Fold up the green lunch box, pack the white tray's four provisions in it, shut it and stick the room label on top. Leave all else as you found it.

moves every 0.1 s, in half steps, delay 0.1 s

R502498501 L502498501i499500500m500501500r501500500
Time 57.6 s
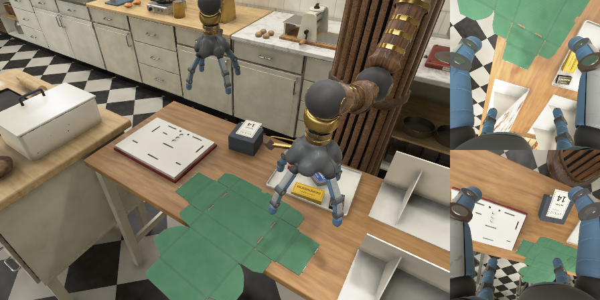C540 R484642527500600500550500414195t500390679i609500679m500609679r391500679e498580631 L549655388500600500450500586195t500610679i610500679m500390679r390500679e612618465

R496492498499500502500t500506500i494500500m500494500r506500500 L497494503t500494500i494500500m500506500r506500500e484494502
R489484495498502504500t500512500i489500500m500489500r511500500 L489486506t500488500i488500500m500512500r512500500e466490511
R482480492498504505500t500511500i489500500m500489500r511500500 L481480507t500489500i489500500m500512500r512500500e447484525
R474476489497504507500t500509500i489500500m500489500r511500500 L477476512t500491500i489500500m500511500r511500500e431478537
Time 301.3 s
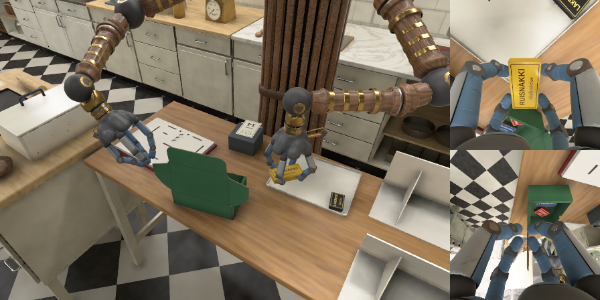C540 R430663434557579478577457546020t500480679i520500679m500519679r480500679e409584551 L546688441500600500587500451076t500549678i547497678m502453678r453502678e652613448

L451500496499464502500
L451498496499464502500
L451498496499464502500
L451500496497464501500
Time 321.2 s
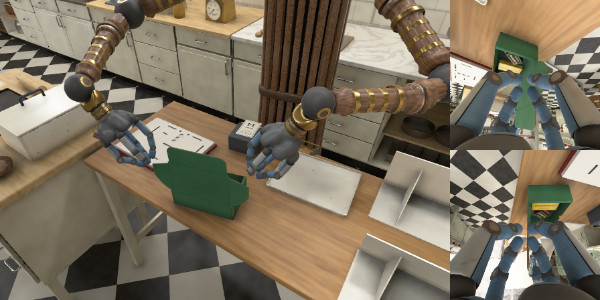C540 R430663434557579478577457546020t500480679i520500679m500519679r480500679e409584551 L518663419448585508559542431019t500520679i520500679m500481679r481500679e655608447

L493492442495530515500
L484498447495524511500
L483502460494516508500
L489502480496508505500
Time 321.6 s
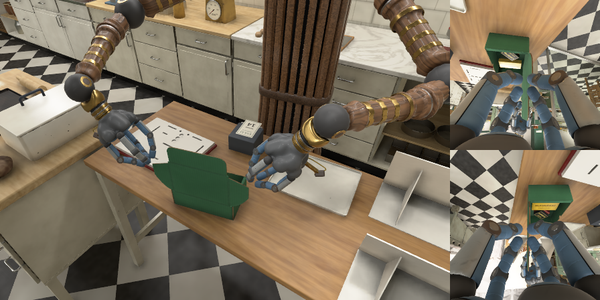C540 R430663434557579478577457546020t500480679i520500679m500519679r480500679e409584551 L517662408442580517537545418019t500520679i520500679m500481679r481500679e651608445

hold
hold
hold
R514510502 L493512506
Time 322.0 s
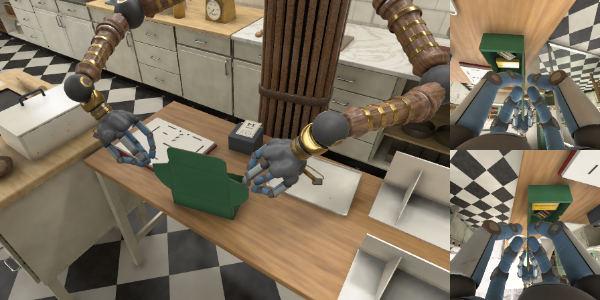C540 R430663434557579478577457546020t500480679i520500679m500519679r480500679e409584551 L515662406441579518533544416019t500520679i520500679m500481679r481500679e648608444

R527524503500502500500 L483526508500498500500e477508498
R530530501 L478532510e475508497
R527528499 L480530511
R526528496 L482528511
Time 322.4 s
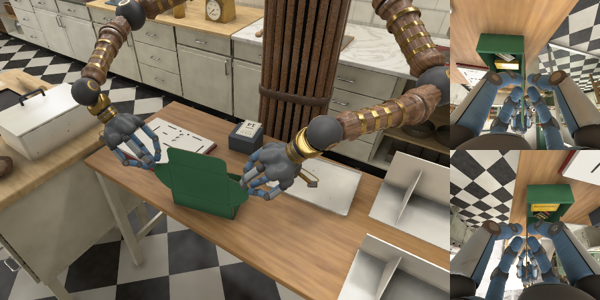C540 R434667434557579477578456545020t500480679i520500679m500519679r480500679e409586552 L512667407441579518533544417019t500520679i520500679m500481679r481500679e646609444

R524526495e513514482 L481524509
R522524495e512512477 L483524508
R520520496500502500500 L486522507500498500500
R513512499503512499500 L493512506504490500500
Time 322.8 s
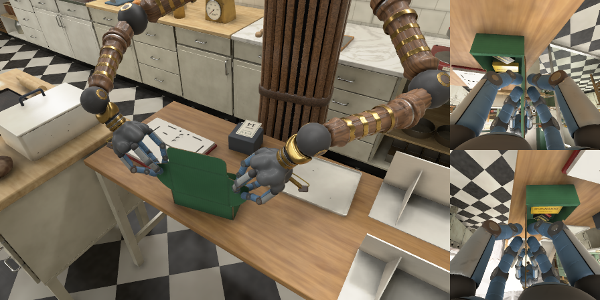C540 R439673433557579478578456545020t500480679i520500679m500519679r480500679e411589550 L507673409441579518533544417019t500520679i520500679m500481679r481500679e641612445

R506502505506520496500 L499502506507480499500
R505496509509528495500 L505496509510472498500
R507496510511532494500e493492516 L504496511512470497500
R507496510511532494500e492488514 L504498511512468497500
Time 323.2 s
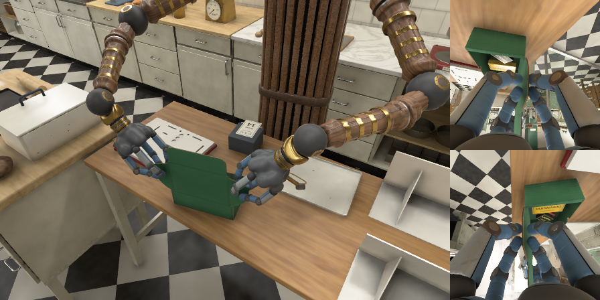C540 R441675433556578473582453532020t500480679i520500679m500519679r480500679e410591553 L506675409440579514545548424020t500520679i520500679m500481679r481500679e642615447

R505498509511534494500 L503500508512466499500
R507498508509534495500 L501500512509466500500m499500500e511512509
R508498510506534496500 L502500514507466499500
R512498512503536497500t500501500m498500500 L502500516506466501500
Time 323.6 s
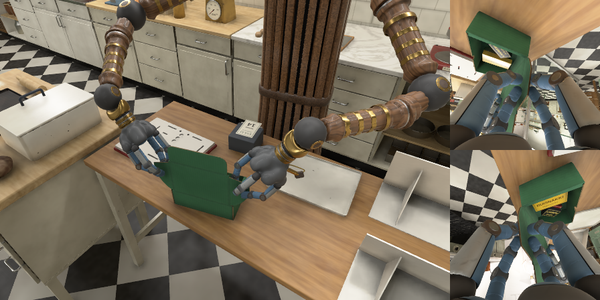C540 R442675434551579466585447506021t500480679i520500679m501520679r480500679e407588559 L506675411439579505563553443020t500520679i520500679m502480679r481500679e646617449

R512498512503536497500t500501499m497500500e488478521 L501498518506466501500m497500500
R515498511504534495500t500502499e489470515 L499498517506466501500
R516498509504534495500m496500500 L498500514506464501500m496500500
R516498507502536495500 L495500515506464501500t500498499
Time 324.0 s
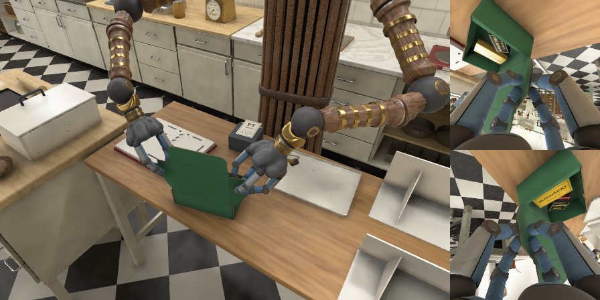C540 R443675436542579456582446482021t500479679i520500679m502520679r480500679e404582565 L506675414439579493575555463021t500521680i520500679m502480679r481500679e648622454

R516498507503536493500m496500500 L493500515505466502500m495500500
R516498507503536493500t500503499 L493500515505466502500
R516498507504536495500e497466488 L493500515505464502500t500498499m495500500
R519498506504534495500e500494496 L493500515505464502500t500497499
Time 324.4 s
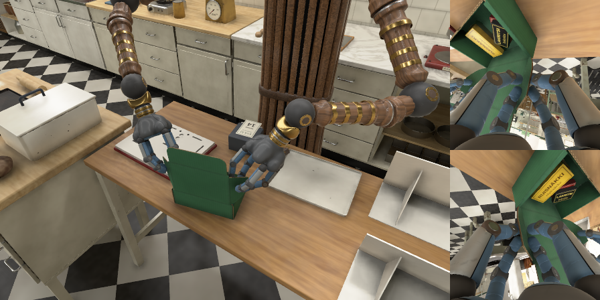C540 R446675438533578447571443459021t500480679i520500679m500520679r480500679e402574567 L505675416441579481581557487021t500521679i520500679m501480679r481500679e646630460

R520498505503534493500e502518505 L492498514505464502500e470532524
R518498504501536492500t500502499m498499500e505540513 L492498514507464503500m495501500e468530523
R517498501501536492500 L491500511507466503500t500498499
R518498499503536493500m499499500 L491500511505466504500t500498498
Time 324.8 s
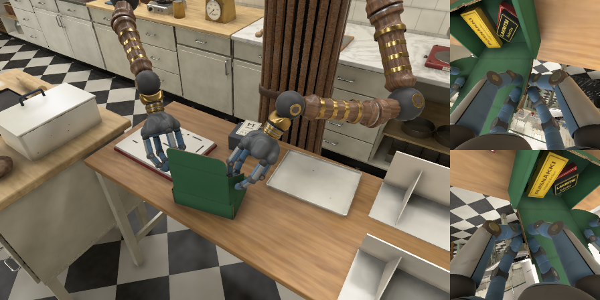C540 R448675438523579443557441443020t500480679i520500679m499520679r480500679e402575569 L504675418446579471580559509021t500520679i520500679m500480679r481500679e641638466

R516498498502536495500 L491500511505464504500
R516498498501536494500m500498499 L491500509505464504500
R517498497501534494500 L490500507505466504500m497502499
R512498497500530496500m500498499 L493500506505470504500
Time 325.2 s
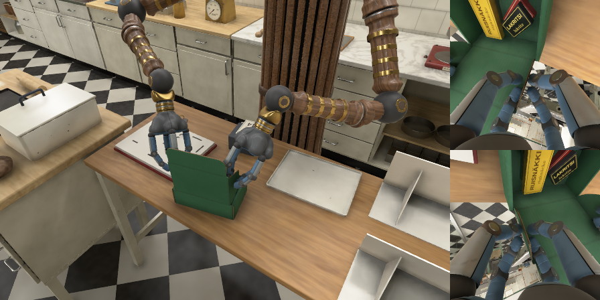C540 R451675438511579439533440428020t500481679i520500679m499520679r480500679e405591574 L501675420453579460572560535021t500520678i520500679m499479680r481500679e633645473

R510498498499522497500m500498499 L496500505503478503500
R504498500499504502500m500498499 L501500503498498499500t500498500
R499498502500484509500e490470489 L506500501494518495500m497503498e514482480
R495498502498472514500 L512498497491528491500
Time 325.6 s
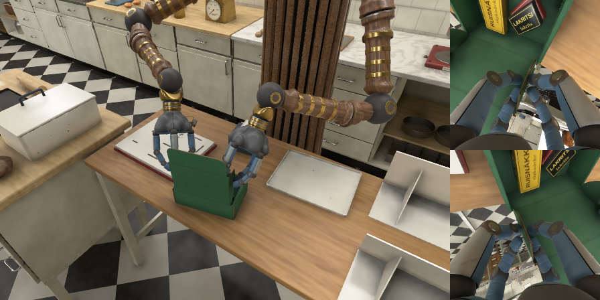C540 R452675438503578438520439424020t500480679i520500679m500520679r480500679e408599575 L500675420458579455565561546021t500520678i520500679m499479679r481500679e628647475

R492496503498468514500 L513496495489532491500
R491496505498466514500t500501499 L512496497489534491500m499502499
R489494504498464514500m500499499e481422474 L512496497489536491500
R490494507498464514500e484416468 L515494496491536491500m500502499
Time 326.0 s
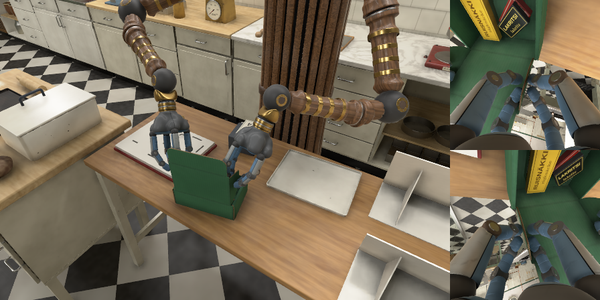C540 R451675438509578438545442433019t500481679i520500679m500519679r480500679e404588573 L502675419454578459578558523019t500519679i520500679m498480679r481500679e635642470

R488492508499464513500m500501500e488414468 L518490495491536491500m501501499
R487488509499464513500e492408464 L520488496490536493500m501500500
R484484510498466510500e497392453 L522484495492534494500
R483472519497472507500 L530474502495528496500m501499501
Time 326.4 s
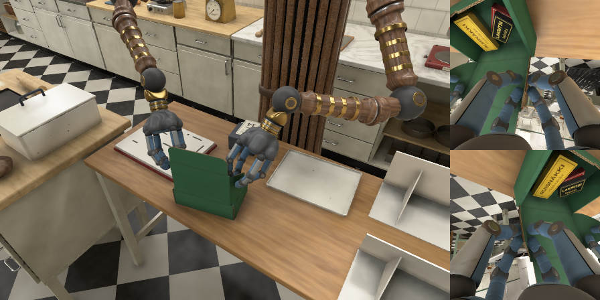C540 R448673439518579441568447450019t500481678i520500679m500520678r480500679e401569568 L505673418448578466584553495018t500519679i520500679m499481678r481500679e643634463

R480456526498480505500t500500501e500410491 L537458506496522498500t500500499e519480487
R483454532501488503500t500499501e498444514 L536454512498514499500t500501500e537466486
R489460530502494501500e497468521 L531462514500506500500e532462484
R496478518e499484508 L519478506t500501501
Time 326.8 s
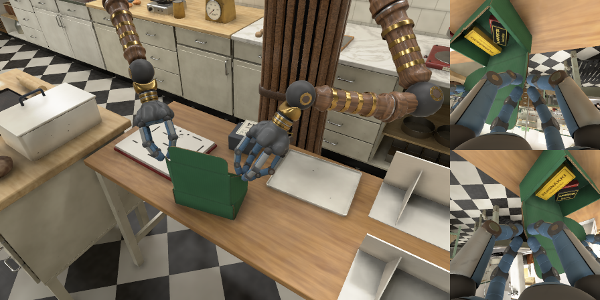C540 R443666444524579443577449462020t500481679i520500679m500520679r480500679e401551567 L511666420445579472583551479019t500519678i520500679m500480679r481500679e651627459

R502494505501498498500
R503500499
L503500499
hold
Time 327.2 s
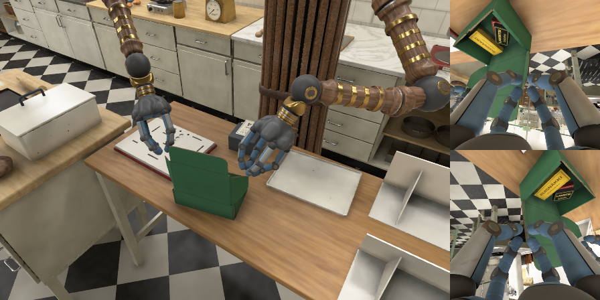C540 R442663446525579444578449463020t500480679i520500679m500520679r480500679e400548569 L513663421445579472583551479020t500520679i520500679m500480679r481500679e654624459

hold
R505496504
R505496504 L505496502
R505496504
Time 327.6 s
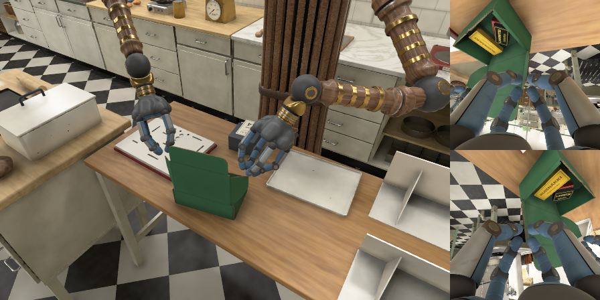C540 R442663446525579444578449463020t500480679i520500679m500520679r480500679e400548569 L513663421445579472583551479020t500520679i520500679m500480679r481500679e654624458

hold
hold
R486496498509498504500t500498500i502500500m500502500r498500500 L500482500500510496500t500498500i497500500m500502500r502500500
R469496495519494506500t500492500i508500500m500507500r492500500 L496464498500520489500t500495500i495500500m500505500r504500500
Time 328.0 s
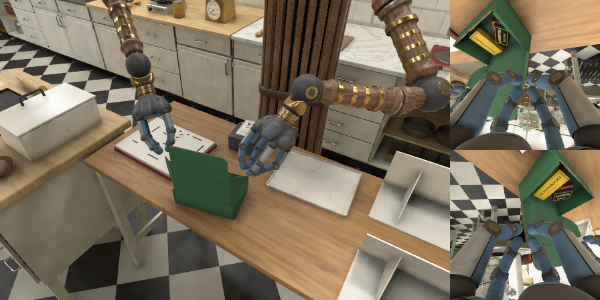C540 R443663447525579444578449463020t500480679i520500679m500520679r480500679e400548569 L514663421445579473583551479020t500520679i520500679m500480679r481500679e654624459

R461498485525492507500t500487500i513500500m500513500r487500500 L493454497498526484500t500495500i494500500m500505500r505500500
R458506477530490507500t500484500i517500500m500517500r483500500e514508440 L490450498499530482500t500495500i494500500m500506500r505500500
R460514467532490508500t500483500i519500500m500518500r481500500e522516411 L489446500500532480500t500495500i494500500m500506500r505500500
R464522458531490509500t500482500i519500500m500519501r481500500 L488446497499530482500t500495500i494500500m500506500r505500500
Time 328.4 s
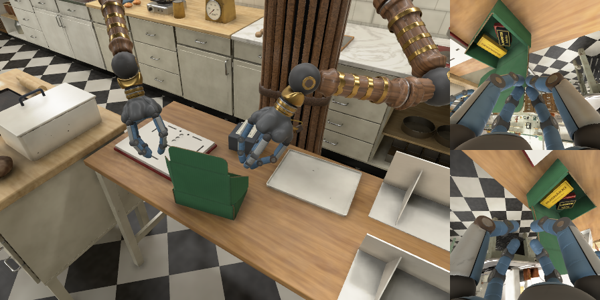C540 R434663444524588460582459460043t500468679i531500679m500531678r469500679e402547561 L512654420450584482583541463010t500515679i514500679m500485679r485500679e650610447

R473522462526492510500t500482500i519500500m500519501r481500500 L486452498499530482500t500494500i493500499m500506499r505500500
R482518472518496508500t500482500i519500500m500519500r481500500 L480460500499532482500t500494499m500507498r506500499
R491508485511498505500 L471462500497532481500t500497498i495500497m500504498r504500498
Rt500494500 L464468501497530481500t500493497i490500495m500509496r508500496
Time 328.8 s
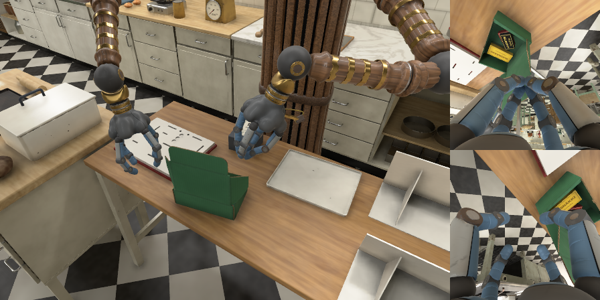C540 R427669436521595479586472458088t500445679i553500679m500553679r447500679e408552544 L508644419459591492577530443003t500511681i512500681m500488681r488500680e640594437

L454476504499530482500r508500496
L446484502499530482500t500493497m500509496
L440494502497530481500
L436500500497530481500m500509495
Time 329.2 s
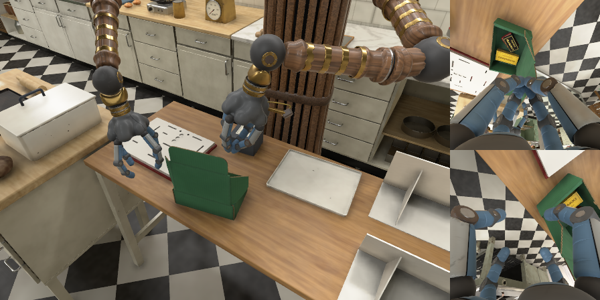C540 R427669436521596481587473458102t500439679i561500679m500561679r439500679e409552542 L499639420472596499565519426002t500510681i511499681m500489681r488500680e622582431

R502498501 L434500501497530481500e385460503
L437498503497530483500t500495496i491500495e384462509
L448498503498524486500e399474516
L463498503498518490500i491499495e420484517
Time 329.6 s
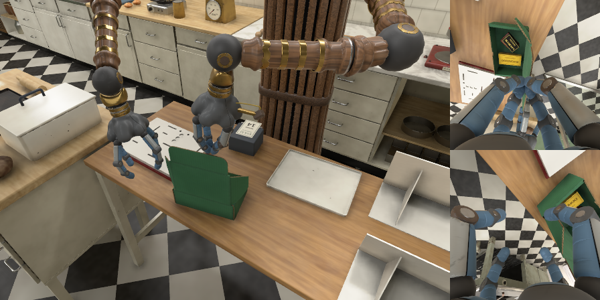C540 R426669436520596481587473458102t500439679i561500679m500561679r439500679e408552543 L484640420486599503548510413002t500510680i511499681m500489681r488500680e598574431

L484498502498510495500m499508496
L500498500
Li492499496r507500496
Lt500495497
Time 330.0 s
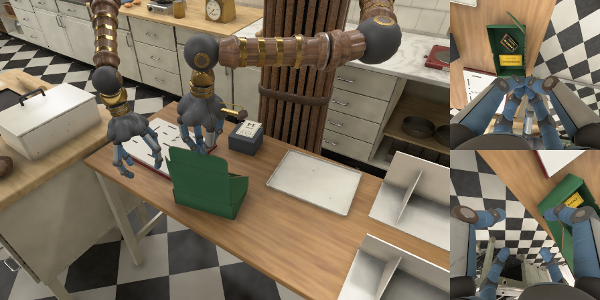C540 R426669436520596481587473458102t500439679i561500679m500561679r439500679e408552543 L479640420492600504540507409002t500511680i511500681m499489681r488500680e589571433

hold
hold
R499498502 L501500503
R500500500 L501502503m499507495
